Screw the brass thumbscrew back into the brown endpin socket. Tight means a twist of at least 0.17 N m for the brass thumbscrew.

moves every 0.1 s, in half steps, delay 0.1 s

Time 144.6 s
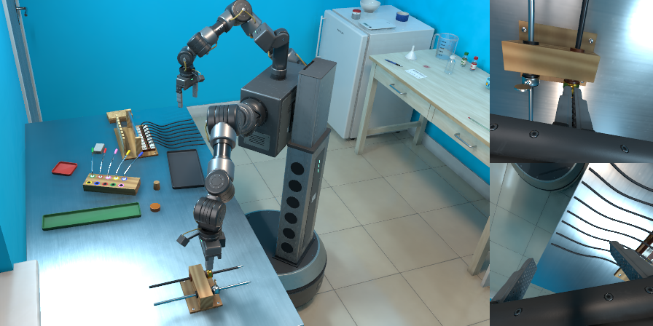C534 R445770764500600500455500411110e497677799 L487785526500600500480500598002e492696594

L501500502500600500500
L501500502500596500500e492506501
L501500502500578500500
L501500502500560500506
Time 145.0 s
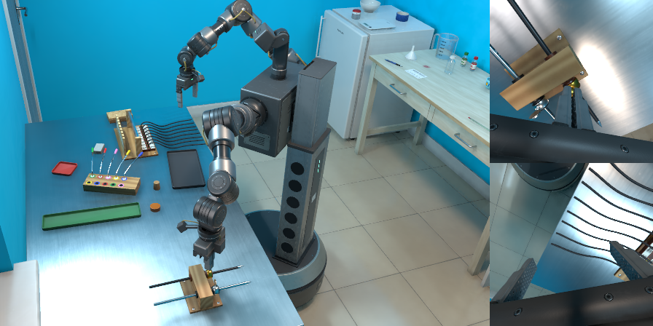C534 R445770764500600500455500411110e497677799 L487785526500600500550500586003e490698594

L501500502500534500500
hold
L501500502500504500506
hold
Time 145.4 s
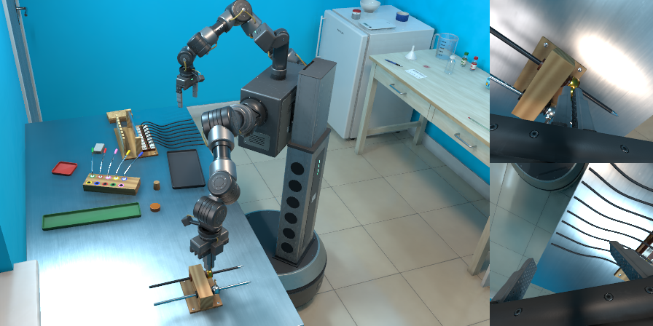C534 R445770764500600500455500411110e497677799 L487785526500600500572500570005e490698594

hold
hold
L501500502500500500540
hold
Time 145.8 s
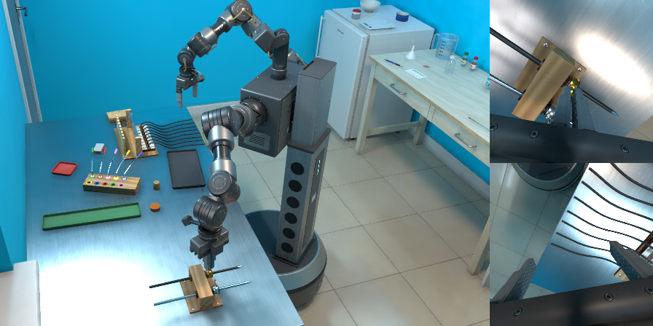C534 R445770764500600500455500411110e497677799 L487785526500600500572500569012e490698594

hold
hold
hold
hold
L500490500
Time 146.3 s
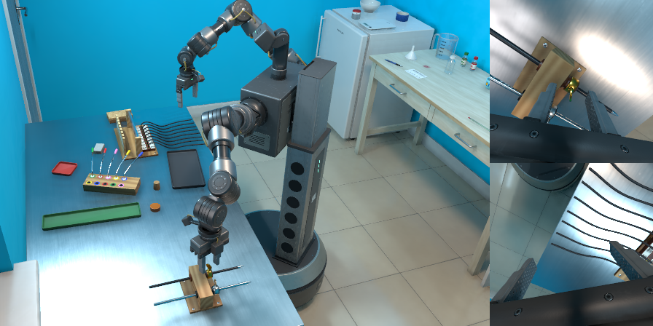C534 R445770764500600500455500411110e497677799 L487785526500600500572500569045e489698594

L500476500
L500460500
L500446500
L501434502
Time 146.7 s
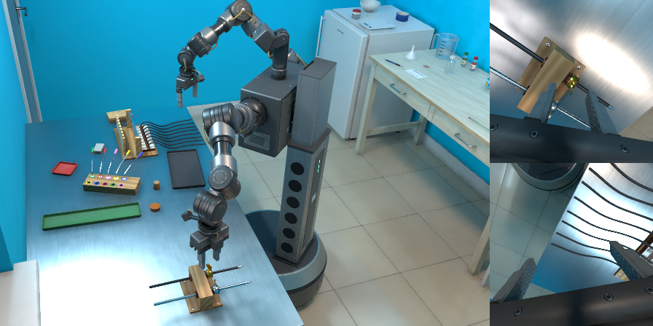C534 R445770764500600500455500411110e497677799 L487779526500600500572500569045e490696595

L501426502
L501430502
L500440500
L500452500
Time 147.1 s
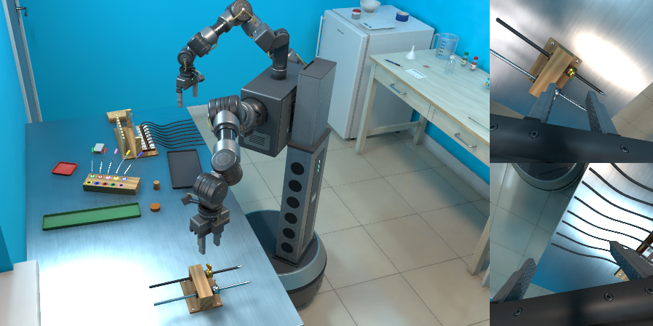C534 R445770764500600500455500411110e497677799 L487764526500600499572501569045e494690598

L500466500
L500480500
hold
hold
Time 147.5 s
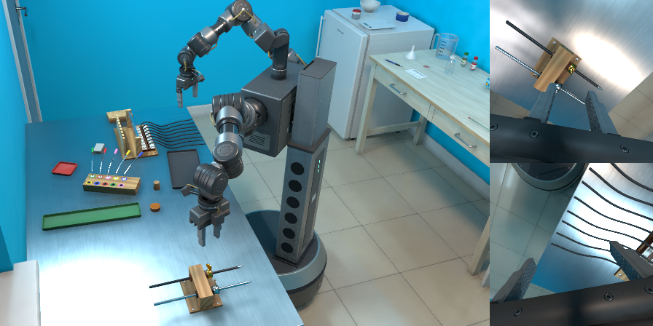C534 R445770764500600500455500411110e497677799 L487758526500600500572500569045e496688599

hold
hold
hold
hold
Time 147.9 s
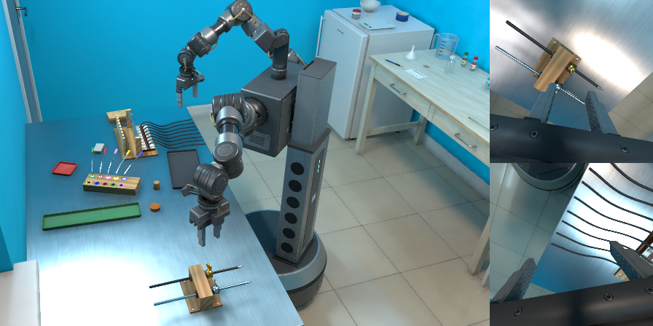C534 R445770764500600500455500411110e497677799 L487758526500600500572500569045e496688599

hold
hold
hold
hold
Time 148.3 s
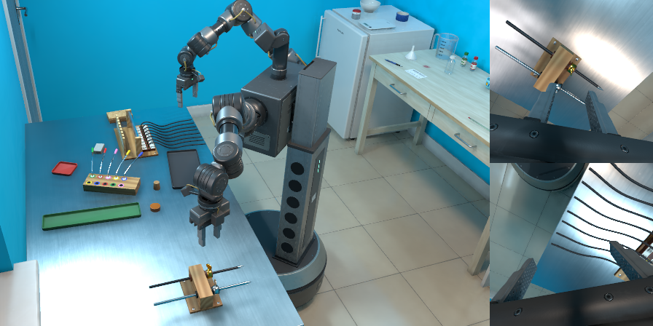C534 R445770764500600500455500411110e497677799 L487758526500600500572500569045e496688599

done
